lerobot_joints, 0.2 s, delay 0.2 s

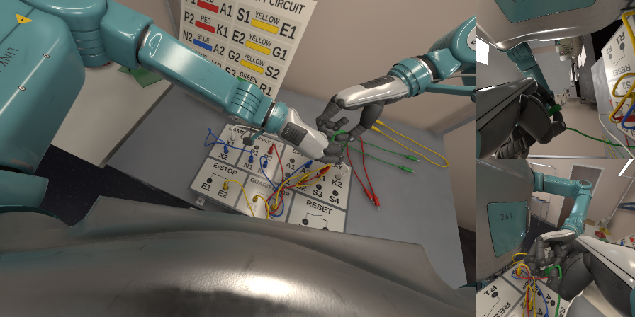R joints 75 59 -63 113 127 -77 -26, 338 -163 1064, -45 15 -88, 11 99 11, 0, tips 18 39 106, 19 59 108, 7 44 75. L joints 104 12 -119 108 59 23 -28, 330 -175 1046, 27 -84 -46, 80 46 -38, 1, tips 18 -35 106, 19 -56 107, 6 -45 62. Torso joints 319. Base. Camera 125 9 1354, 44 6 -90, 14 -99 0
{"right_j1.pos": 74.7, "right_j2.pos": 59.2, "right_j3.pos": -62.8, "right_j4.pos": 112.5, "right_j5.pos": 127.4, "right_j6.pos": -77.3, "right_j7.pos": -26.3, "right_grip.pos": 0, "right_thumb_x.pos": 17.8, "right_thumb_y.pos": 38.5, "right_thumb_z.pos": 106.4, "right_index_x.pos": 18.5, "right_index_y.pos": 58.8, "right_index_z.pos": 107.7, "right_middle_x.pos": 6.6, "right_middle_y.pos": 43.5, "right_middle_z.pos": 74.7, "left_j1.pos": 104.2, "left_j2.pos": 12.0, "left_j3.pos": -119.3, "left_j4.pos": 108.3, "left_j5.pos": 59.2, "left_j6.pos": 22.8, "left_j7.pos": -28.3, "left_grip.pos": 1, "left_thumb_x.pos": 18.2, "left_thumb_y.pos": -34.8, "left_thumb_z.pos": 106.2, "left_index_x.pos": 18.6, "left_index_y.pos": -56.2, "left_index_z.pos": 107.1, "left_middle_x.pos": 6.5, "left_middle_y.pos": -45.3, "left_middle_z.pos": 62.4, "t1.pos": 319.3, "forward.pos": 0.0, "left.pos": 0.0, "turn_left.pos": 0.0}

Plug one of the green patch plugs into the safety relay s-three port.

{"right_j1.pos": 74.7, "right_j2.pos": 59.2, "right_j3.pos": -62.8, "right_j4.pos": 112.5, "right_j5.pos": 127.5, "right_j6.pos": -77.4, "right_j7.pos": -26.3, "right_grip.pos": 6, "right_thumb_x.pos": 17.9, "right_thumb_y.pos": 31.8, "right_thumb_z.pos": 106.4, "right_index_x.pos": 17.7, "right_index_y.pos": 62.3, "right_index_z.pos": 107.8, "right_middle_x.pos": 5.8, "right_middle_y.pos": 43.7, "right_middle_z.pos": 75.2, "left_j1.pos": 104.2, "left_j2.pos": 12.0, "left_j3.pos": -119.3, "left_j4.pos": 108.3, "left_j5.pos": 59.2, "left_j6.pos": 22.9, "left_j7.pos": -28.3, "left_grip.pos": 0, "left_thumb_x.pos": 19.2, "left_thumb_y.pos": -42.3, "left_thumb_z.pos": 102.8, "left_index_x.pos": 19.5, "left_index_y.pos": -49.9, "left_index_z.pos": 103.8, "left_middle_x.pos": 6.5, "left_middle_y.pos": -45.3, "left_middle_z.pos": 62.4, "t1.pos": 319.3, "forward.pos": 0.1, "left.pos": 0.0, "turn_left.pos": 0.0}
